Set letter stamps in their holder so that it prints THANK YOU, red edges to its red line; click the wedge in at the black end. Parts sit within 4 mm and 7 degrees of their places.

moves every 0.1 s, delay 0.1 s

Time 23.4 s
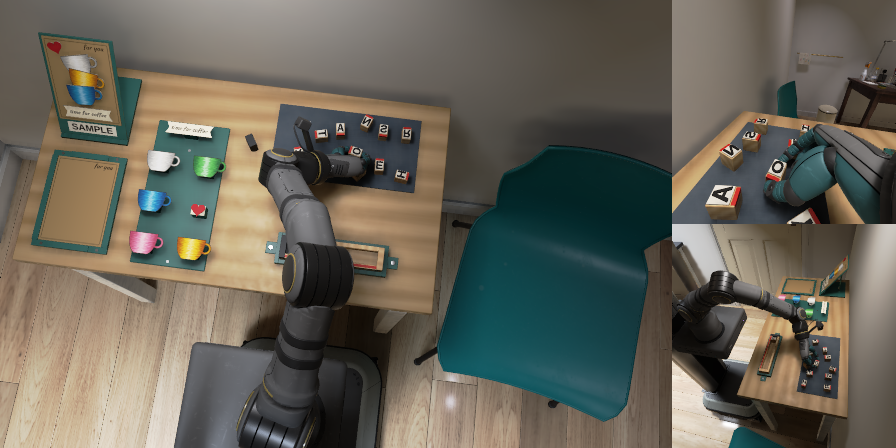C575 R513808371522578559594500465013t513521604i512557606m506537562e495723294

Rt501500500i500498500
Rt500505499i501494498m500500499
Rt501510497i502489496m500500497
Rt501514496i502487496
R501494500m500500497
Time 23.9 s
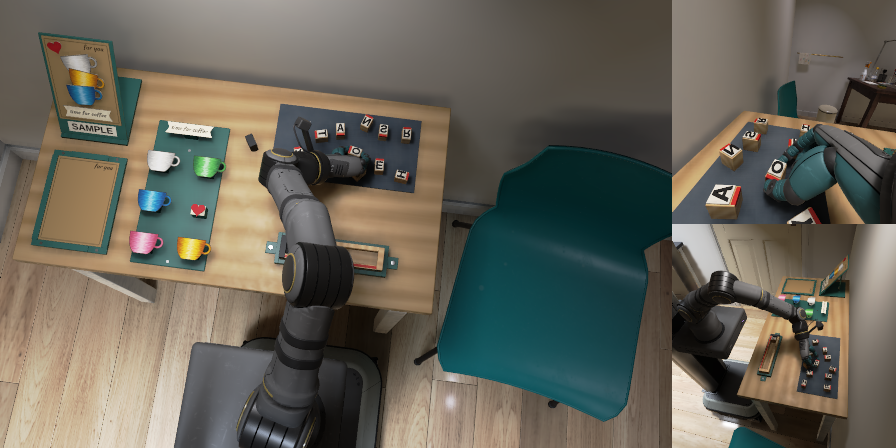C575 R513808371522578559594500465012t513522604i513555605m506537560e495723294

R501482500m500500497
R500472498500498500500i502487497
R499467495500493500500m500500497
R498472492500487500500
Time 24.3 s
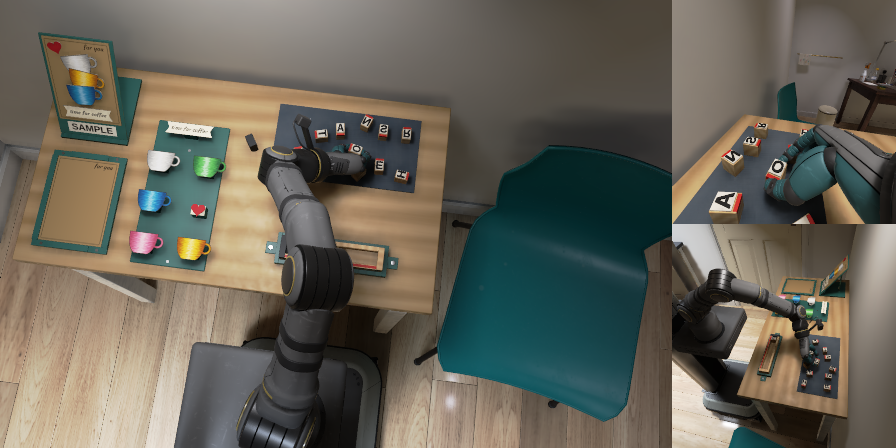C575 R513802371521578559594500466011t513522604i513556605m506537557e495718290

R497481487500481500500
R496490482500478500500i502487496m500500498
R493496477500476500500
R491498474500475500500
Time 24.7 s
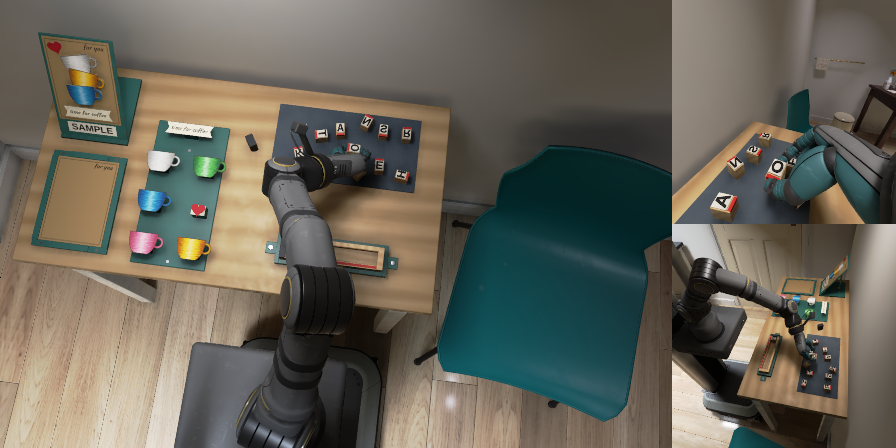C575 R511796367508577563599500487011t513522604i513556605m506537555e495709280

R490500473500475500500m500501498
R490500473499475500500
R491501473499475500500
R491500474499475500500
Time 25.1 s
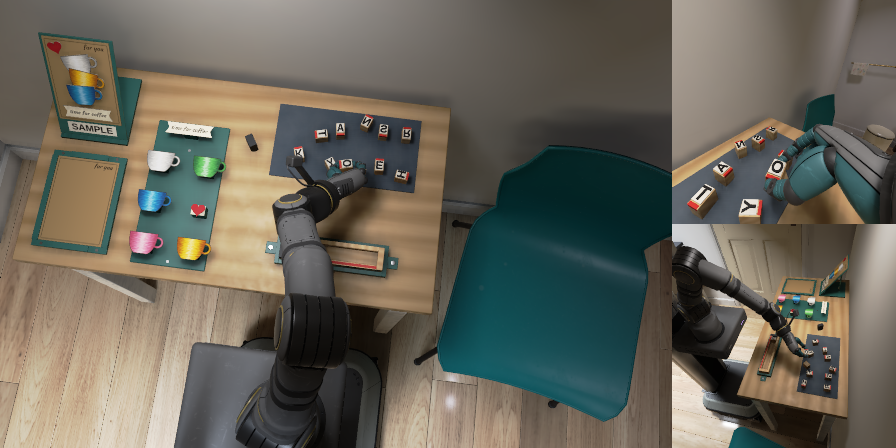C575 R507796358490577563599500516012t513522604i513556605m506538553e493702269

R491500475500475501500
R491500478500475501500
R492501480499475500500e509495479
R493501482499475500500e514497480
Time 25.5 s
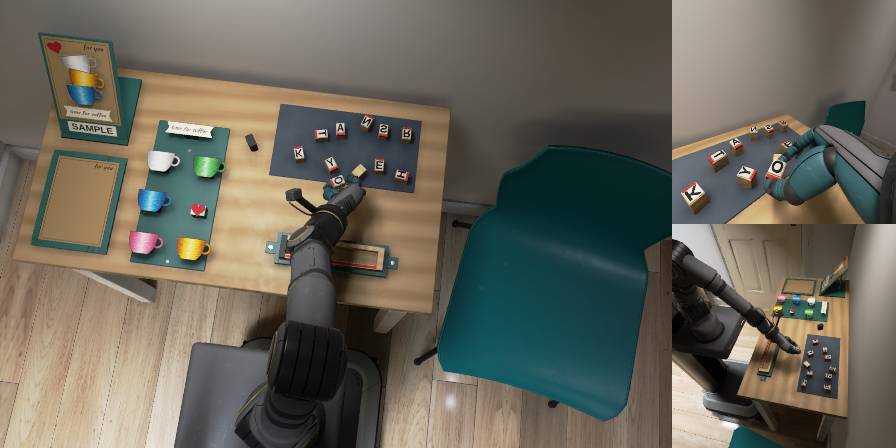C575 R503796349470577556588500547012t513522604i513555605m506538552e493699261

R494500483499474500500e518499480
R494500482500474500500
R494501480500474500500
R493501478500474500500
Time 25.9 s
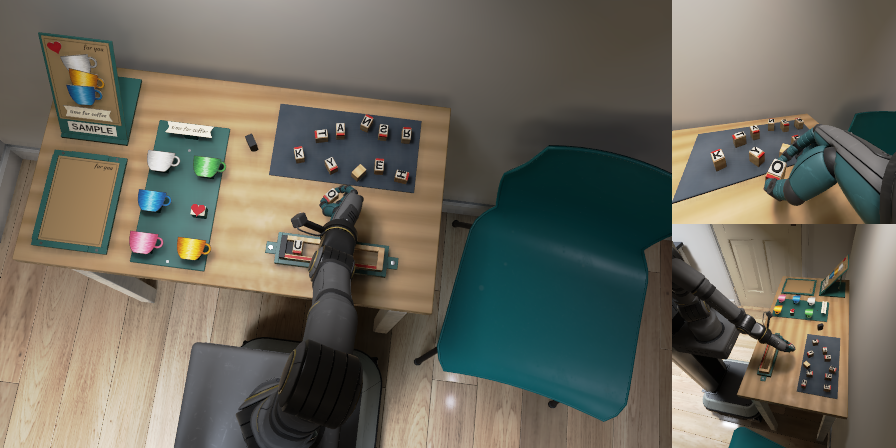C575 R500796343457578546573500568012t513522604i513555605m506538552e500699254

R492500476500474501500
R492500476500475500500
R492499476500476500500
R493498478501477500500e576574433
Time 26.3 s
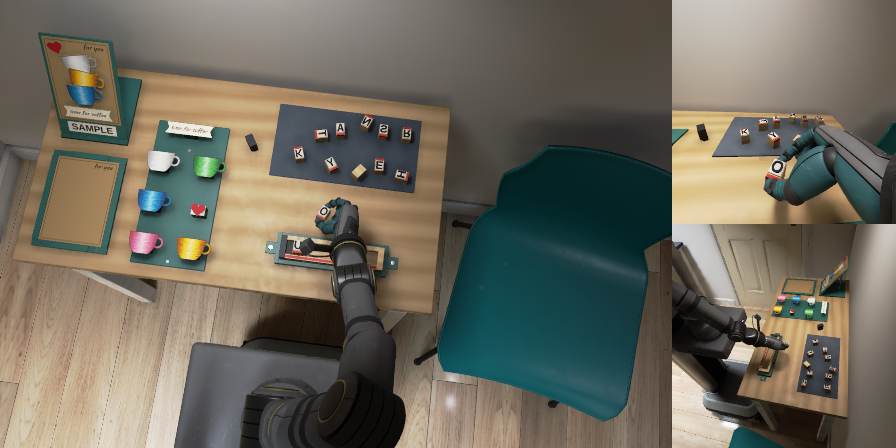C575 R496796334445578531550501586012t513522604i513555605m506538552e516706240

R494497480501477500500e572597433
R493497480501477500500
R489498479501479500500
R486499480500484500500
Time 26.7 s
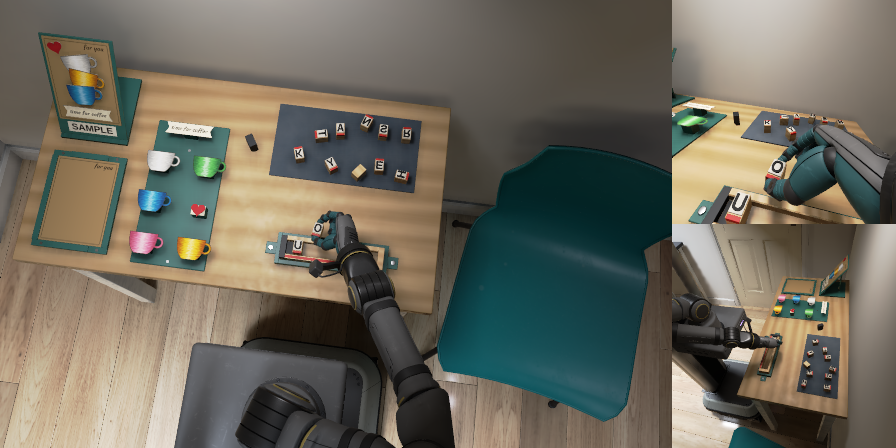C575 R494796327439578516526500597012t513522604i513555605m506538552e536736221

R489500486500490500500
hold
hold
hold
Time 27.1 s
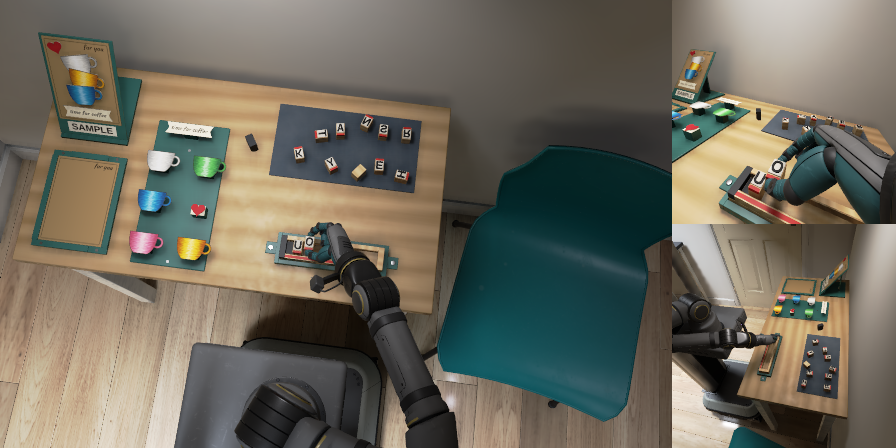C575 R491796322438578509515500599012t513522604i513555605m506538552e536742217

hold
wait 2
R500506500500501500500
R500511500
R499515500
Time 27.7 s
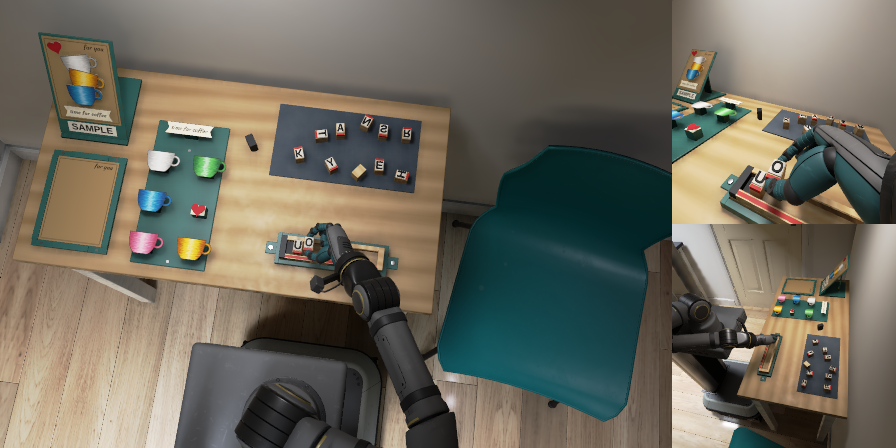C575 R491797322438578509515500599012t513522604i513555605m506538552e536742218

R498515500
R497514501
R496513501
R497510501
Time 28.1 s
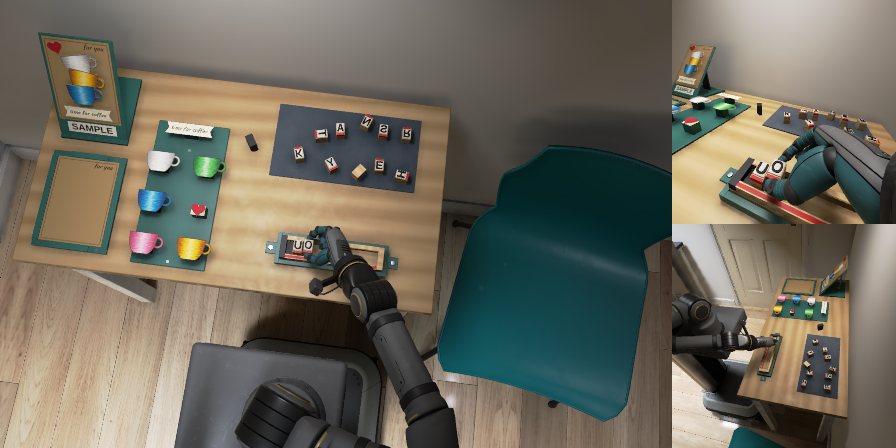C575 R490802322438578510515500599012t513522604i513555605m506538552e537741220

R499508501t501509498i501490497
Rt500503499i500497499
R501503501t500499500i500501500
Rt500499500i500501500
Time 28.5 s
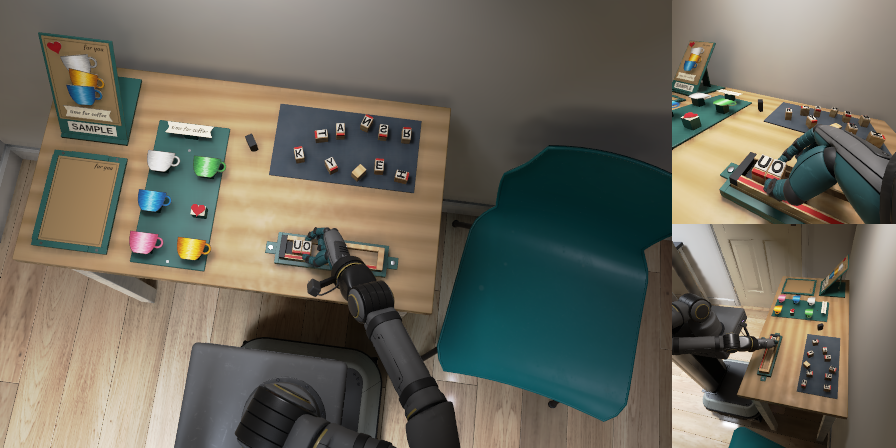C575 R489804322438578510515500599014t513521604i513556605m506538552e537740222

Rt500499500i500502500
Rt500498500i500502500
Rt500496500i501504500
Rt500496500i501504500
Rt499496500
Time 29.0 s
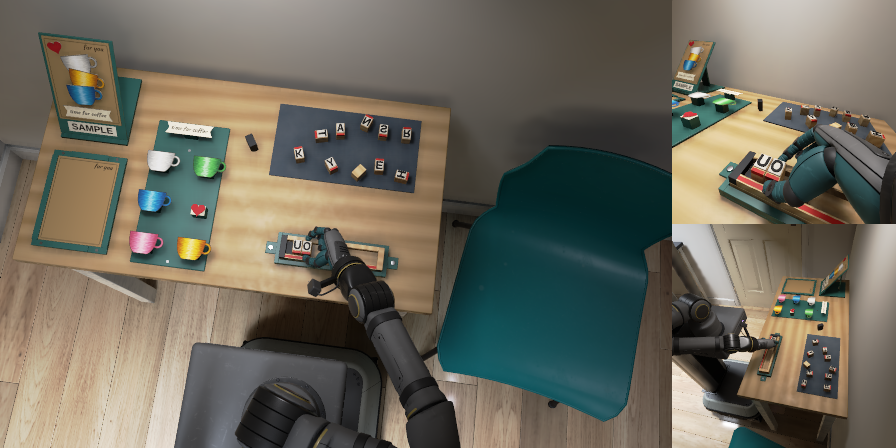C575 R489805322438578510515500599019t514518604i514560605m506538552e537740222

hold
Rt499500500i499501500m500499504
Rt500501500m500498506
Rm500499507
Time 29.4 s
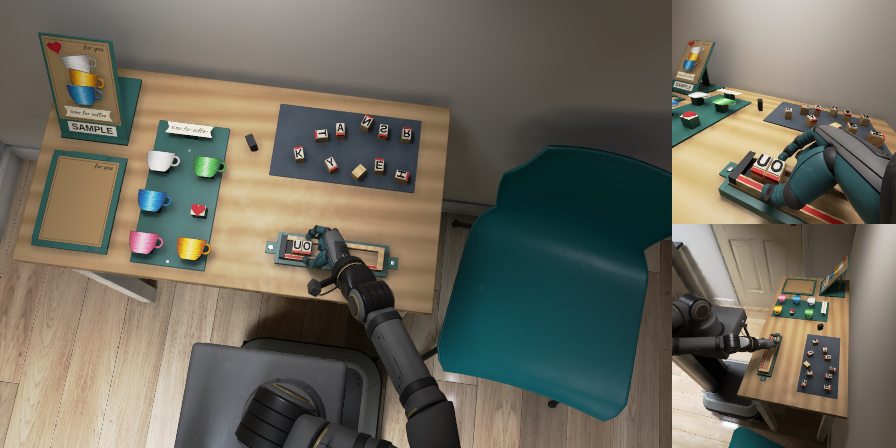C575 R489805322438578510515500599021t513516604i514562605m506537554e537740222

Rm500500505
Rm499500504
hold
hold
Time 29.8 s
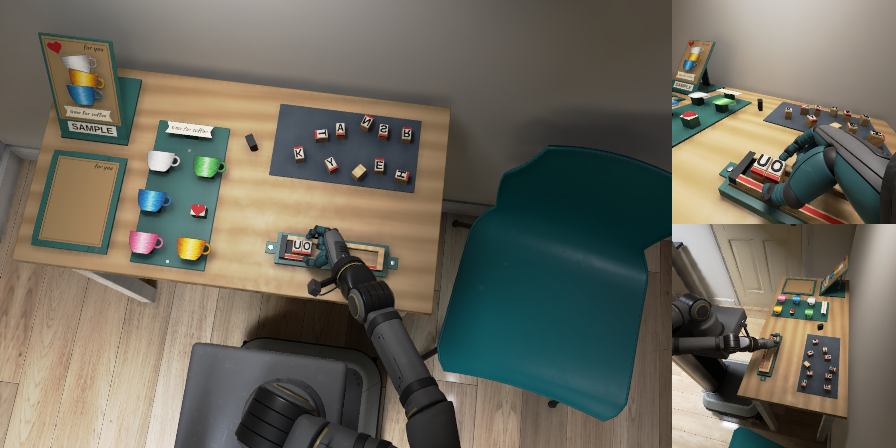C575 R489805322438578510515500599020t513517604i513562605m505536562e537740222

R500488500e498501494
R500477501e497502490
R503474507500497500500
R506479514500494500500
R510488525500489500500
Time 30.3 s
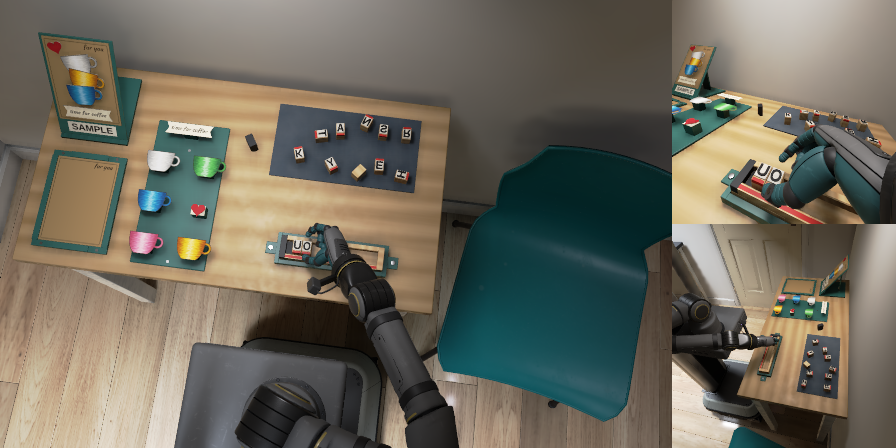C575 R490798323438578509514500599020t513517604i513562605m505536562e538743220

R513494534500486500500
R517499545500483500500
R521500552500483500500
R523502557500483500500e506533568
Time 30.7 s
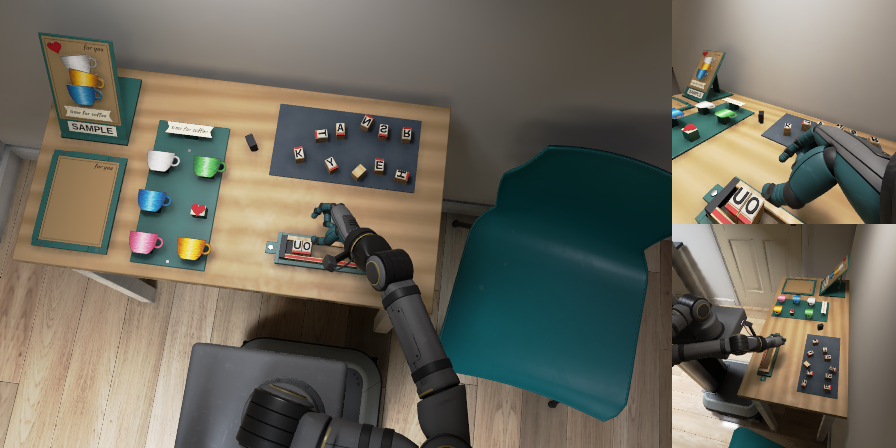C575 R495796334437578498497500600020t513517604i513562605m505536562e543754235

R523503559500483500500e498529573
R523506560500483500500e490523575
R523508560500483500500e480518579
R521509555500483500500e472511576
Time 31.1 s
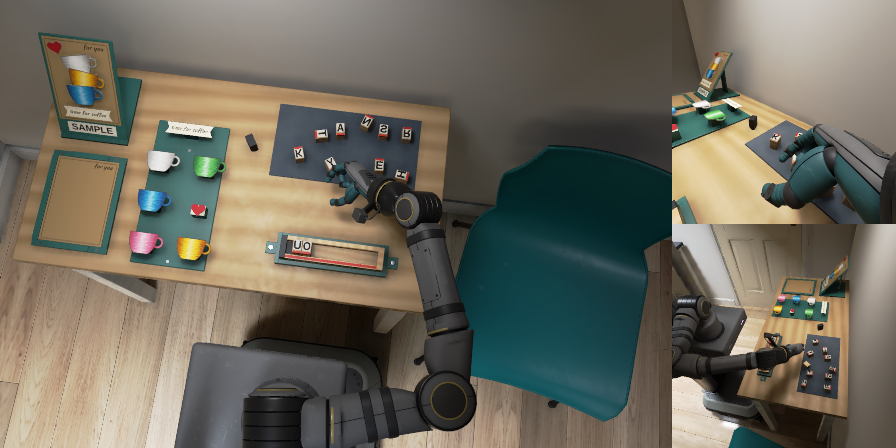C575 R503797353439578485477500597020t513517604i513562605m505536562e541763261

R519509547500484500500e464508574
R514507536500486499500
R510504525501489499500
hold
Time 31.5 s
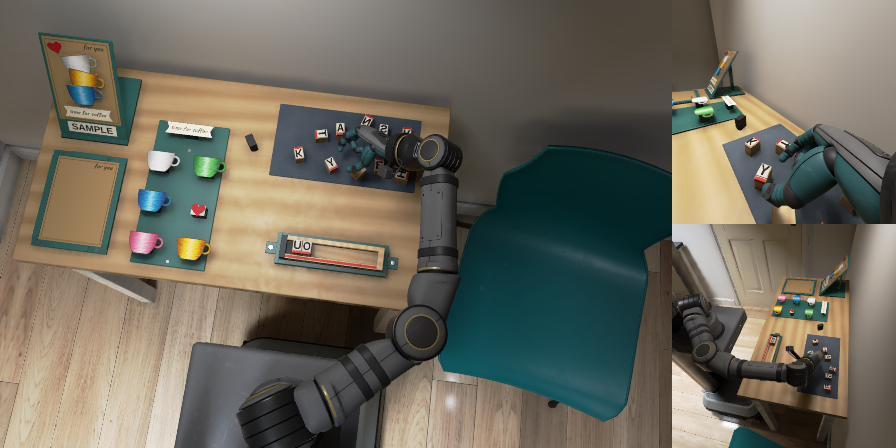C575 R509800369443577472457500590020t513517604i513562605m505536562e529765283

hold
hold
hold
hold
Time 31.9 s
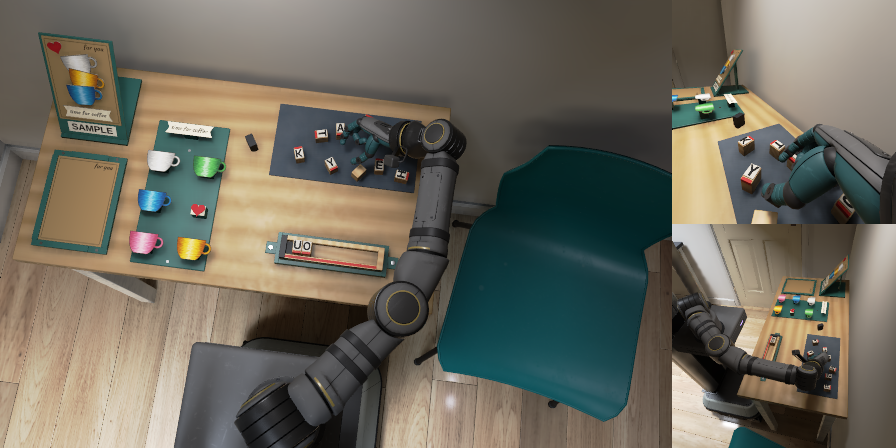C575 R510801370444578472455500589020t513517604i513562605m505536562e527764286

hold
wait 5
R489501494
R478502489500499501500
R474505486
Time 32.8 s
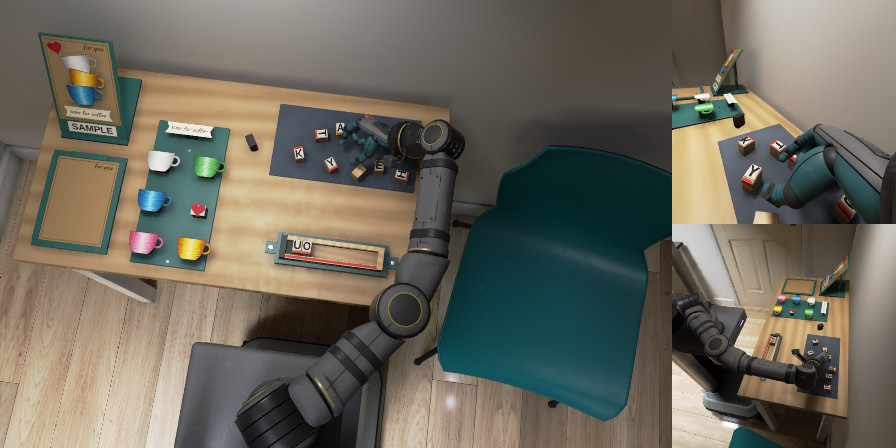C575 R507801369444578472455500589020t513517604i513562605m505536562e529765283

R479507489
R488510493
R494513497
R498514499
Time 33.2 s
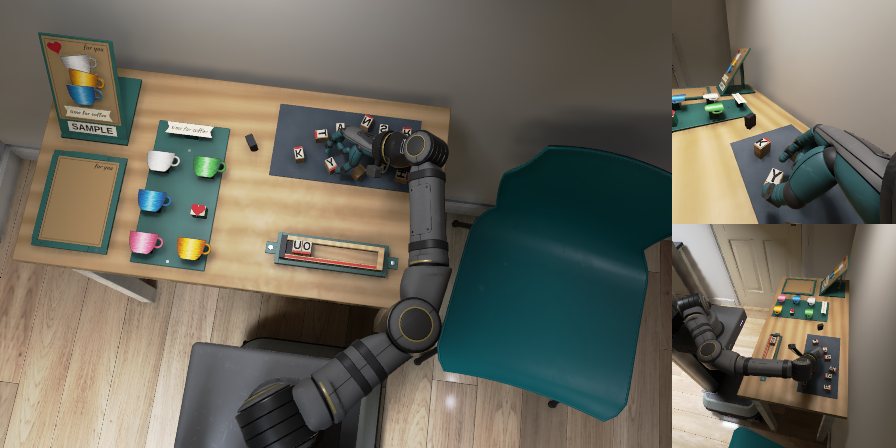C575 R501805366444578472455500589020t513517604i513562605m505536562e532767279

R500514500t500502500i500498500
R500510500t500504500i500495500
R500506500
Rt500504500i500495500
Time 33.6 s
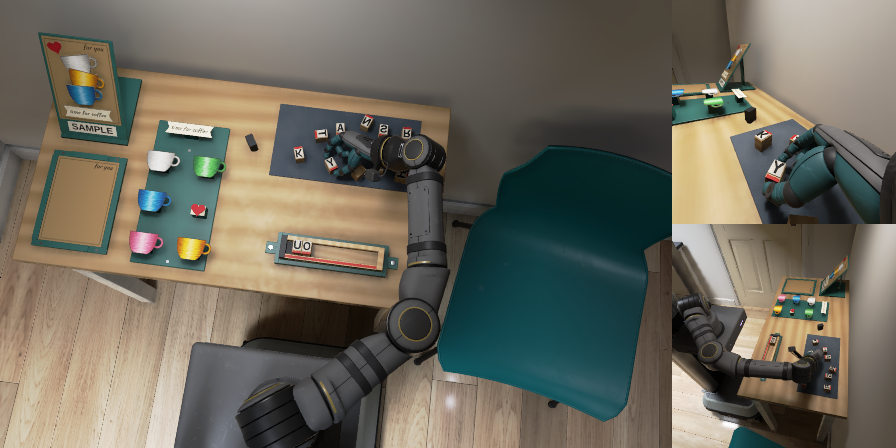C575 R501808366443577472455500589015t513520604i513558605m505536562e532768279

Rt500503500i500495500
Rt500503500i500495500
Rt500502500i500497499
Rt500507498i501492497m500500498
Rt501512497i502487496m501500497
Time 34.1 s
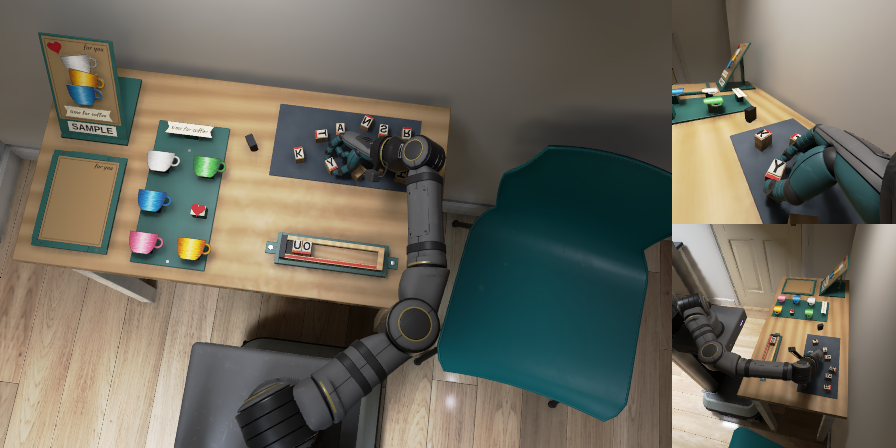C575 R501808366443577472455500589013t513521604i513556605m505536562e532768279

R500493500t501513497
R500482500t501513497m500500497
R500471497500502500500m500500497
R500467491500506500500e514487481
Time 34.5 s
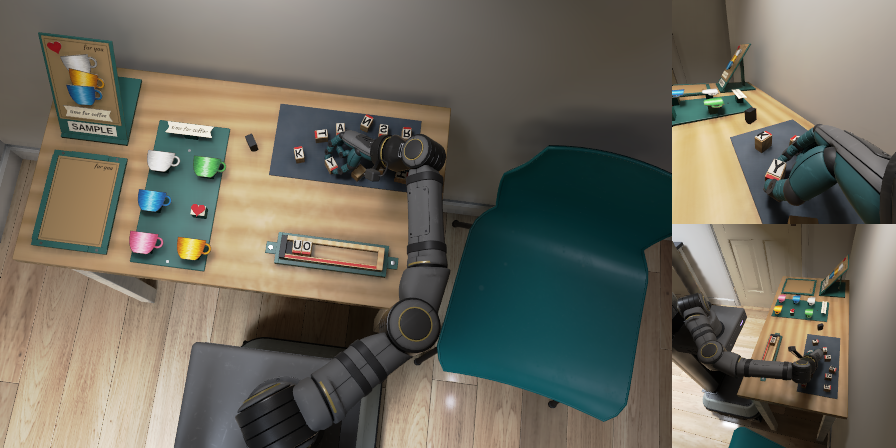C575 R501803366443577472455500589011t513522604i514555605m505536558e533766279

R499472480499511500500m500500497e522488464
R497482468500515500500e527491446
R495490454500518500500e527492433
R493496442500520500500m500501498
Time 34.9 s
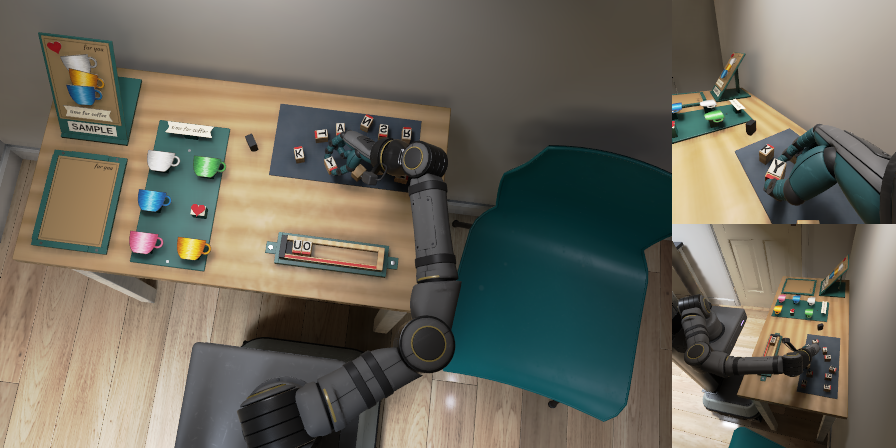C575 R501796357440578481469500595011t513522604i514555605m505536555e541762263

R492498435500520501500
R490500431500520501500
R490500434500520501500e495479415
R491500440499520501500
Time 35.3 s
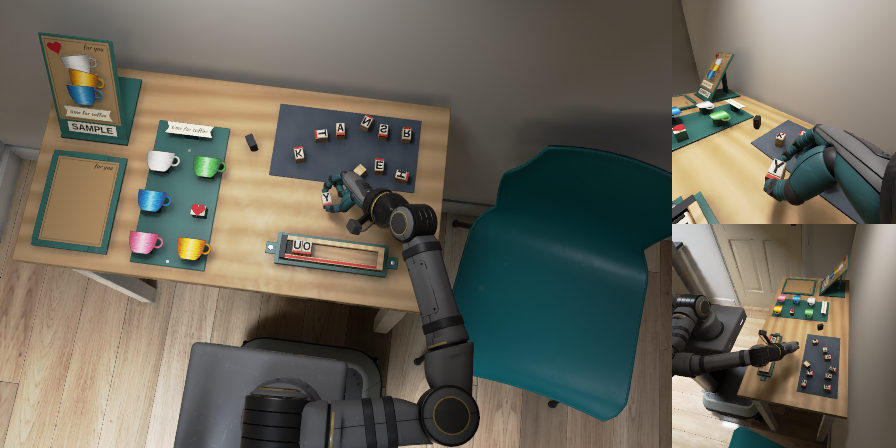C575 R498796335437578497494499600012t513522604i514555605m505537553e543756234

R492500452499518501500
R494500465499514500500
R496501478500510500500
R498501489
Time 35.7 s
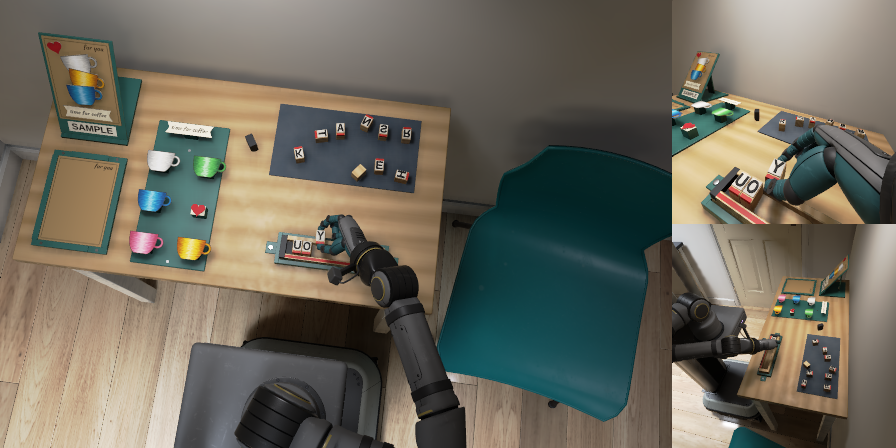C575 R496796323437578508512500599012t513522604i514555605m505537553e537748216

hold
hold
hold
hold
hold
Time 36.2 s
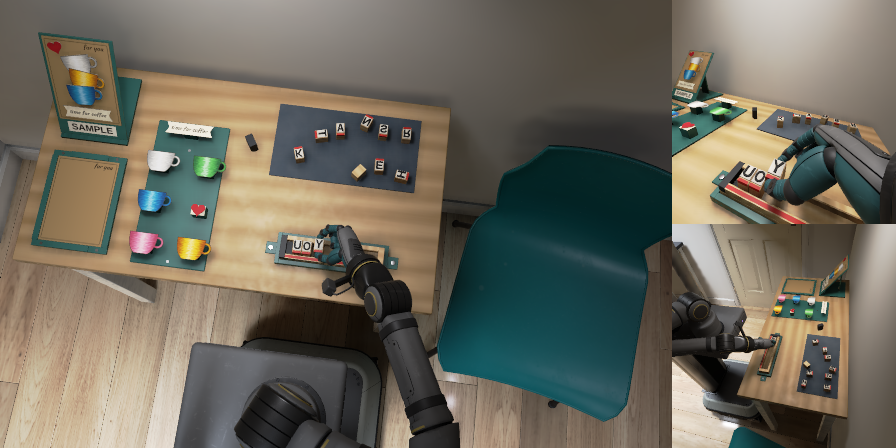C575 R495796321437577510514499599012t513522604i514555605m505537553e537747214

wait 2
R500505501
R499511501499501500500
R498515501
R497515501500501500500t502513497
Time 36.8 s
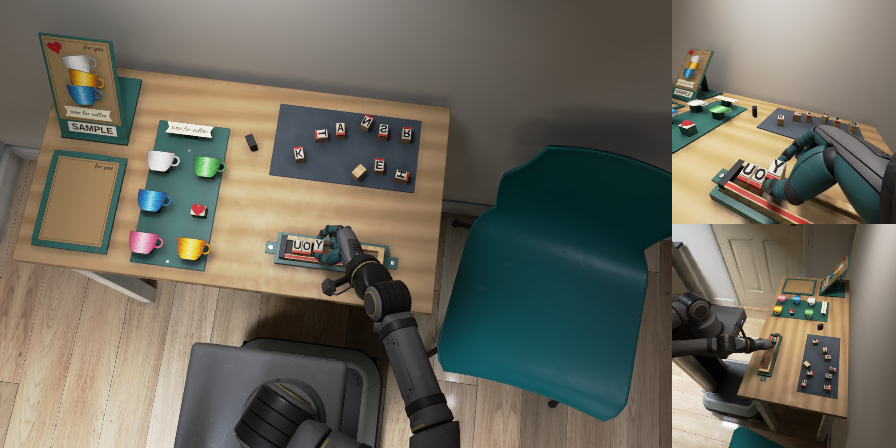C575 R495799321437577510515500599012t513522604i514555605m505537553e537747215

R497514501
R497513501
R497510501
R499508501t501510498i500491498
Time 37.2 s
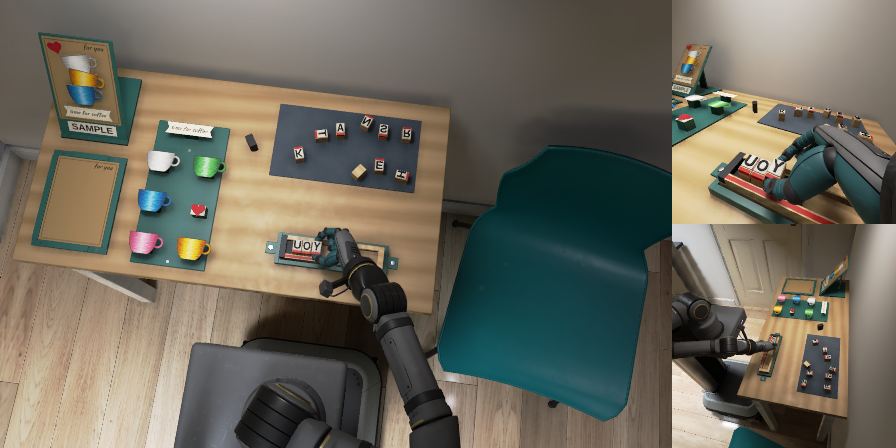C575 R494803321437577510515499599012t514522604i514555605m505537553e538746217

Rt500503499i500497499
Rt499500500i500501500
R500501501t500499500i501501500
Rt500498500i501502500e500503499
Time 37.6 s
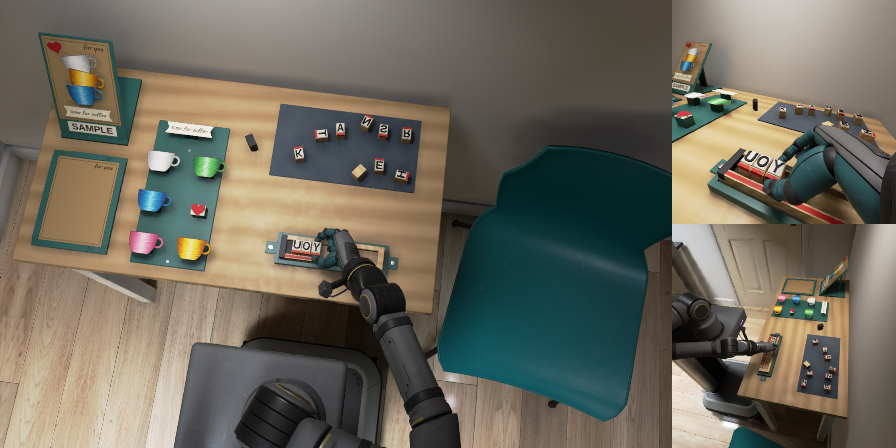C575 R494804321437577510515500599014t514520605i514557605m505537553e538746217

Rt500498500i500502500
Rt500496500i500504500
Ri500503500
Ri500502500m500499503
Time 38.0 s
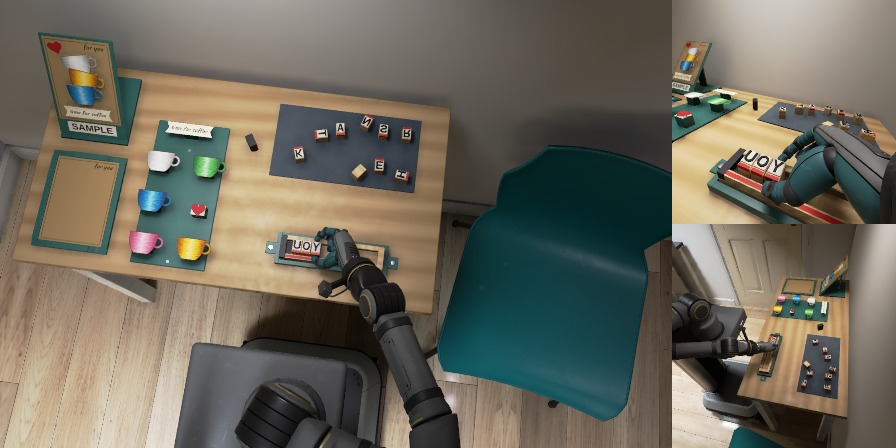C575 R494804321438577510515500599020t513517605i514561605m505537553e538747217

R500500500i499501500m500500505
Rt499500500i499501500m500499506
Rm500500505
Rm500500504
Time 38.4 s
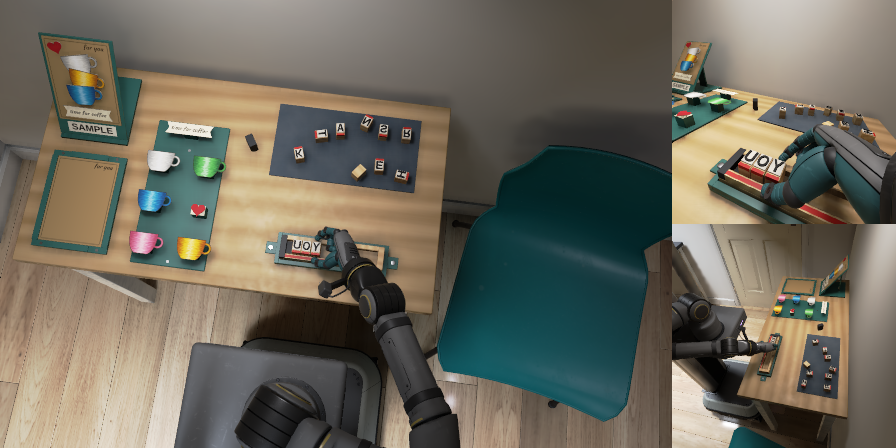C575 R494804321437577510515500599020t513516605i513562605m505536559e538747217

hold
Rm500500502
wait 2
R500488501
R501477502500501500500
R505474506500504501500
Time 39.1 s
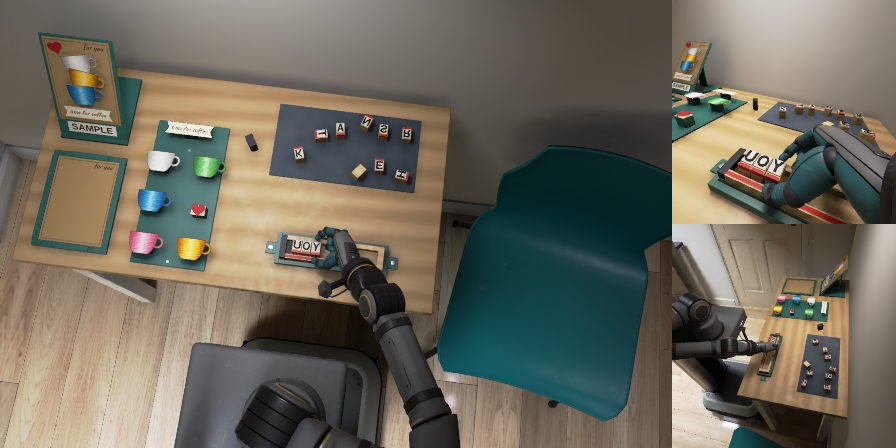C575 R494803321438577510515500599020t513516605i513562605m505536562e537746217

R509480511500508501500
R515489517500514502500
R519495522500519502500
R523499527500522502500
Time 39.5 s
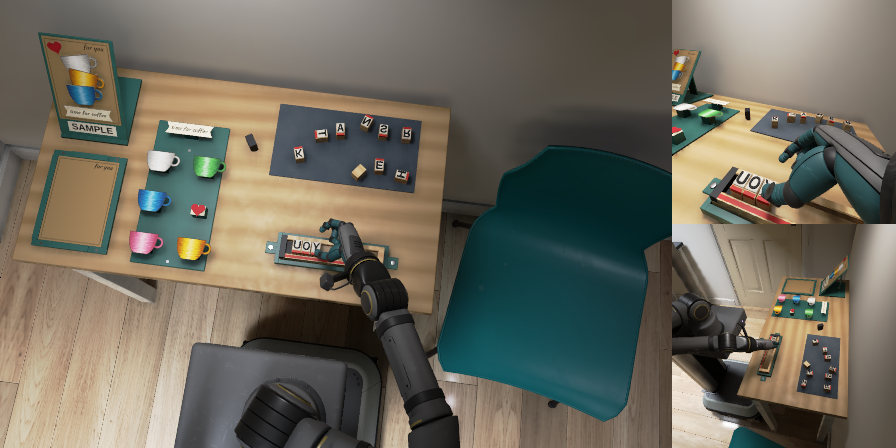C575 R497796325438577517526500597020t513516605i513562605m505536562e535737219

R525501531501522502500
R527502534501522502500
R528503535501522502500
R531503536502523502500
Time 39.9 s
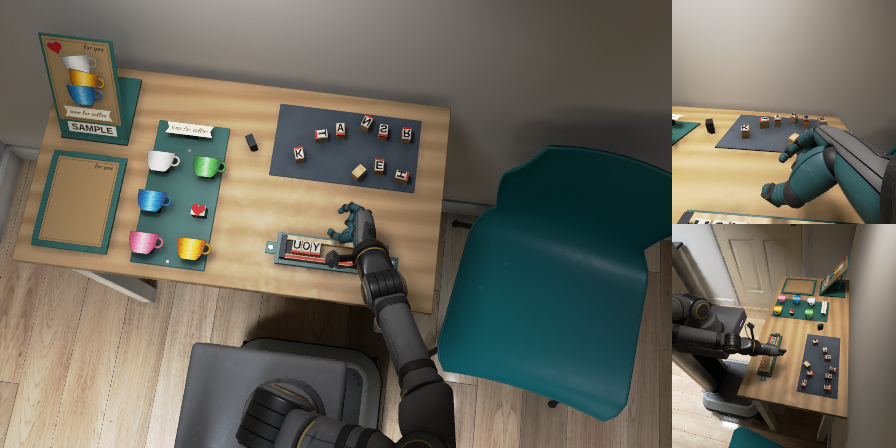C575 R507797337442575534552502585020t513516605i513562605m505536562e525714238

R532504537503523501500
R530506534503523501500
R526507529502523500500
R519507521501520500500
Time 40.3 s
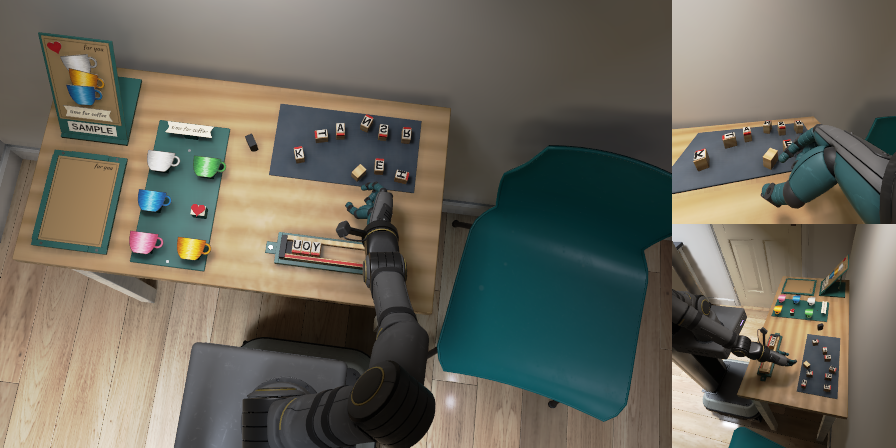C575 R517799349452572550572501569020t513516605i513562605m505536562e516707256

R513506514500516500500
R507505508500510500500
R503503503
hold
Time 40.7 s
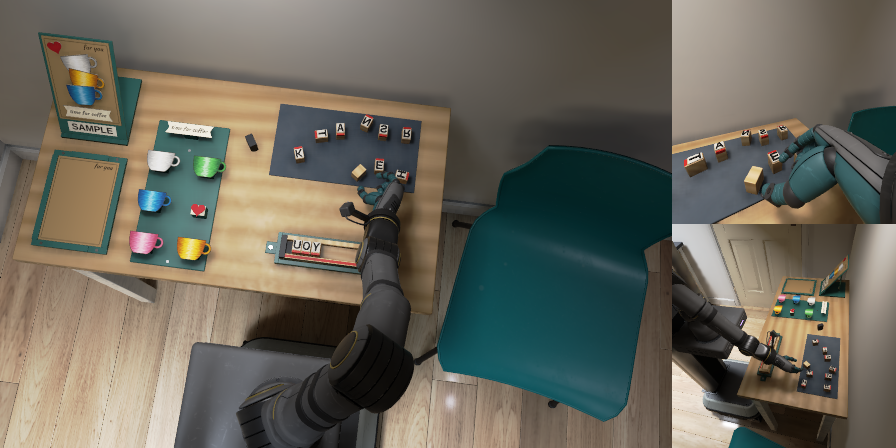C575 R521800353459572557581500558020t513516605i513562605m505536562e512707263

hold
hold
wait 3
R492502510500499500500
R484503519
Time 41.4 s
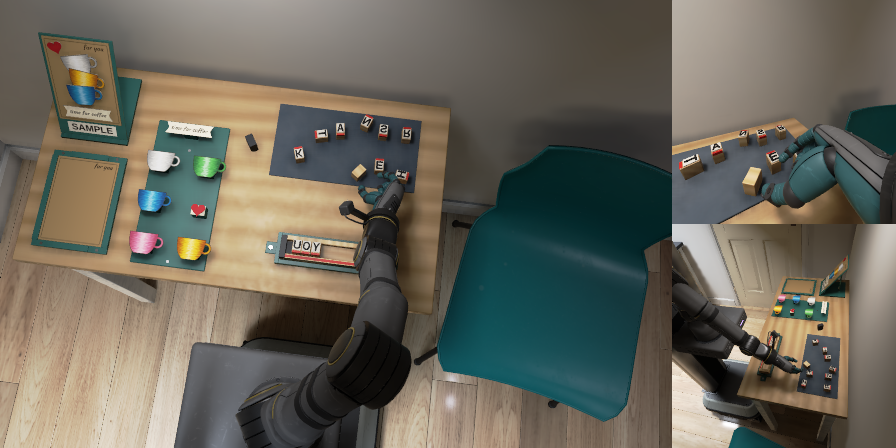C575 R521801353460572557582500558020t513516605i513562605m505536562e511707263

R482505523
R485507518500499500500
R492511511
R496513505
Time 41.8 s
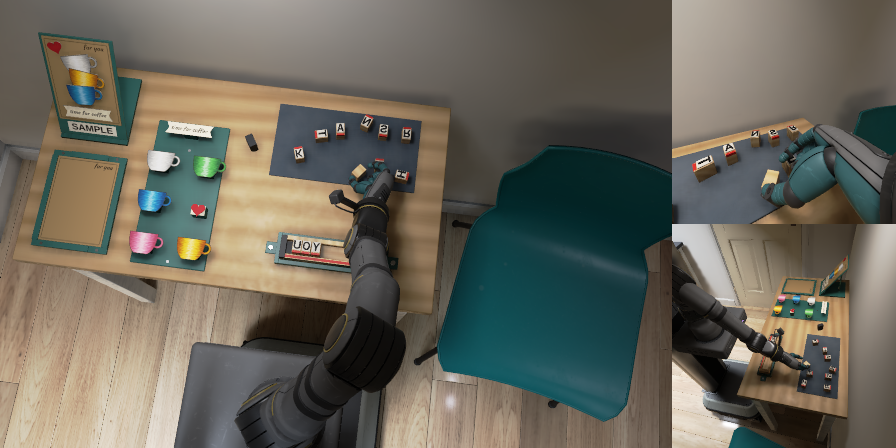C575 R515803360459572556581500559020t513516605i513562605m505536562e511709269

R499514502
R501514500t500503500i500497500
R501510501t500505500i500495500
R501506501t500505500i500495500
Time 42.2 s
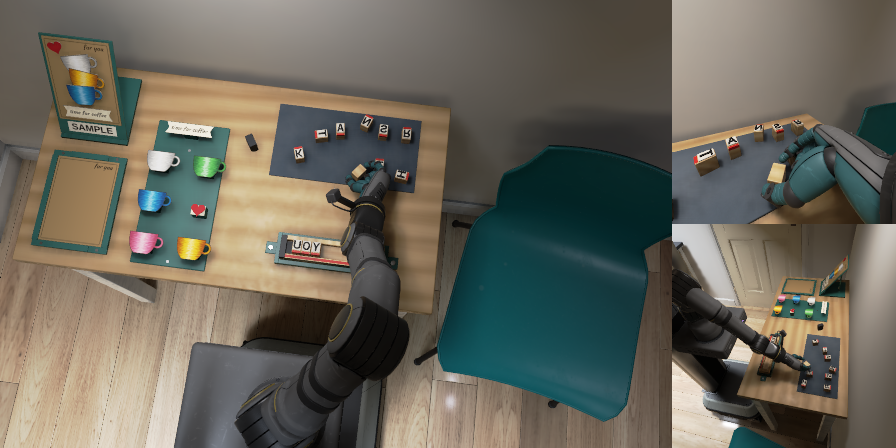C575 R515807361459572556581500559018t513518605i513561605m505536562e513712272

R501503501t500505500i500495500
Rt500505500i500495500
Rt500503499i500496499
Rt500508498i501492498m500500498
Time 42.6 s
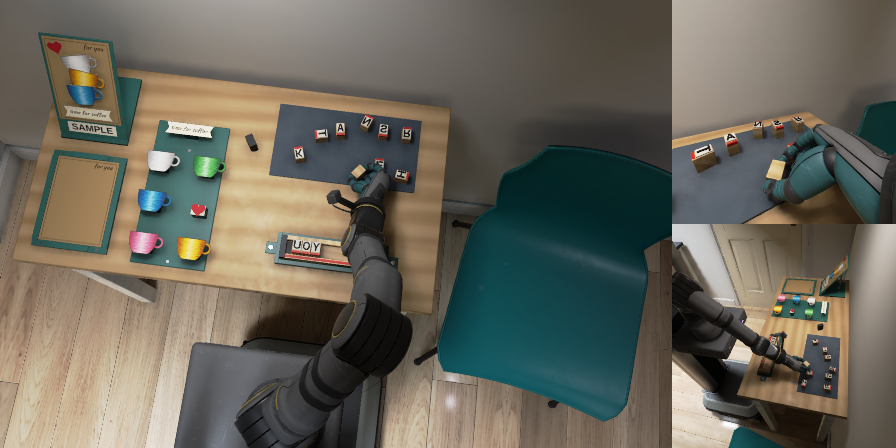C575 R515808361459572556581500559013t513521605i513557606m505536562e513713272

Rt501513496i502487496m500500497
Rt501514496
R500493500t501514496i502486496m500500497
R500481500m500500497
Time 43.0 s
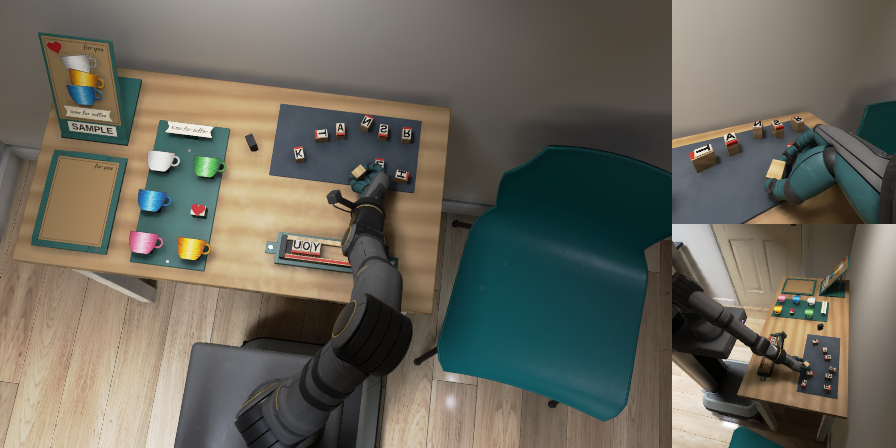C575 R515808361459572556581500559011t513522604i513556605m505536559e513712272

R499471498500498500500
R497467493500494500500m500500497
R495473483500489500500
R492482472499484500500
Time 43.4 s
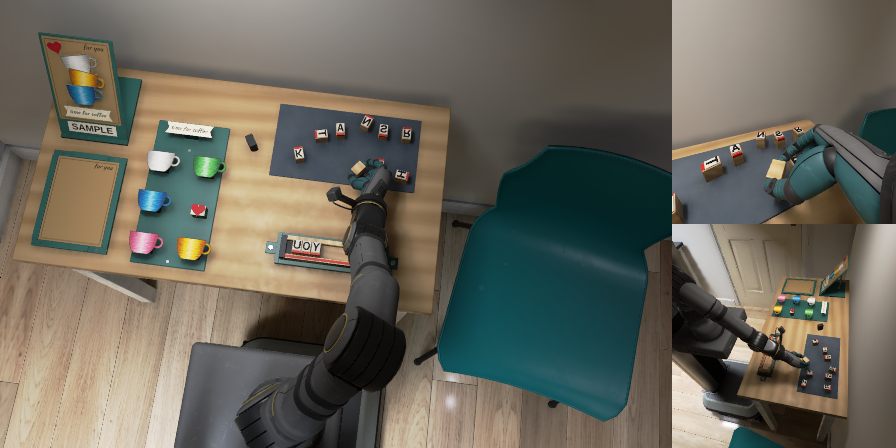C575 R514798357455572553576500565011t513522604i513556605m506537555e511707265

R488491461499481500500m500500498
R484497451500479500500
R481499447500479501500
R481500449500480501500m500501499
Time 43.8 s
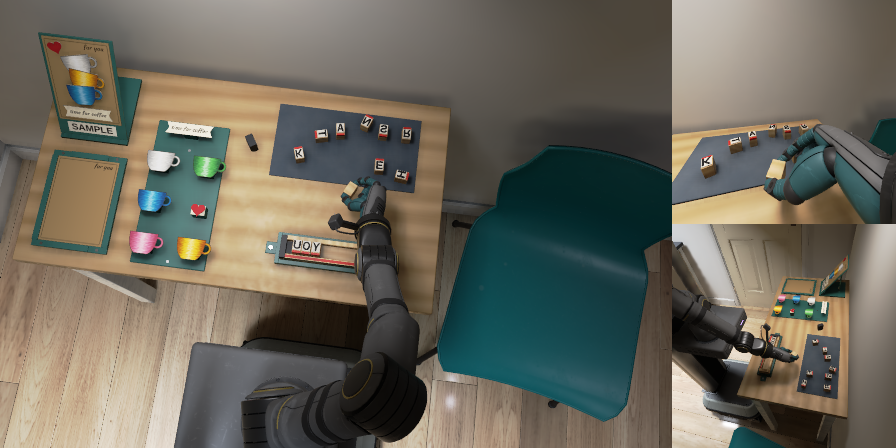C575 R509797343445572542562501579011t513522604i513556605m506537554e518708247

R483499454500482501500
R486499460501483500500e547585412
R489497464502483500500e537603417
R490497469502483500500e521597435
